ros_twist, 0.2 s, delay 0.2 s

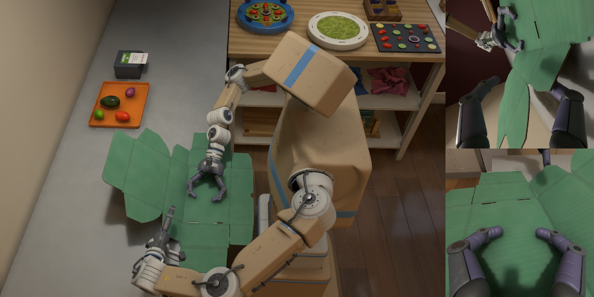R 335 37 9, 18 86 -48, 98 -21 0, 53, tips 0 -36 134, 0 34 135. L 433 160 76, -10 -96 -27, 31 23 -92, 70, tips 0 43 146, 0 -44 147. Base. Camera 226 843 1219, 3 -65 -76, -100 -5 0

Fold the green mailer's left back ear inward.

right_twist: {linear: {x: -0.002, y: 0.002, z: 0.001}, angular: {x: 0.00, y: 0.00, z: 0.00}}
right_gripper: {position: 0.067}
right_thumb: {thumb_x: 0.000, thumb_y: 0.000, thumb_z: 0.000}
right_index: {index_x: 0.000, index_y: 0.006, index_z: -0.001}
left_twist: {linear: {x: -0.083, y: -0.124, z: 0.067}, angular: {x: 0.31, y: 0.50, z: 0.41}}
left_gripper: {position: 0.071}
left_thumb: {thumb_x: 0.000, thumb_y: -0.001, thumb_z: -0.005}
left_index: {index_x: 0.000, index_y: 0.000, index_z: 0.000}
cmd_vel: {linear: {x: 0.000, y: 0.000}, angular: {z: 0.00}}
